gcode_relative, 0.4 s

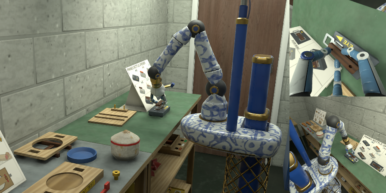R 402 -76 76, 3 -59 -81, 0 81 -59, 32, tips 0 -28 147, 19 9 146, -20 10 147. Base. Camera -245 1772 619, 36 -90 -26, -92 -38 3

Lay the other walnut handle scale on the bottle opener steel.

G91 G1 X-0.4 Y0.0 Z-11.7 A0.0 B-0.8 C-0.4 S17.0
